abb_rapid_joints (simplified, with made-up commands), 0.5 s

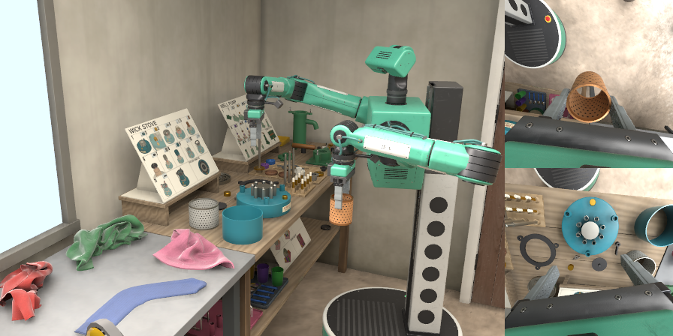R joints 104 6 -84 79 -77 100 -105, 571 79 1064, 0 0 -100, 0 100 0, 110. L joints 78 121 -63 138 107 -97 4, 238 504 994, -1 0 -100, 26 97 0, 68. Torso joints 546. Base. Camera 256 2037 1570, 16 -94 -30, -99 -17 0
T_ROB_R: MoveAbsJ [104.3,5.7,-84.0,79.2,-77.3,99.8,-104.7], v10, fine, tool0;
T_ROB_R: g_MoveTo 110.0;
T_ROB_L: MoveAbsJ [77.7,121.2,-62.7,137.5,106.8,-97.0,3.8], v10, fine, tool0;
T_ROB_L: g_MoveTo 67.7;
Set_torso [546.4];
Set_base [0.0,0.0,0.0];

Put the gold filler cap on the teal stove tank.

T_ROB_R: MoveAbsJ [99.3,10.1,-88.7,82.0,-85.3,93.5,-105.2], v200, fine, tool0;
T_ROB_R: g_MoveTo 84.0;
T_ROB_L: g_MoveTo 57.9;
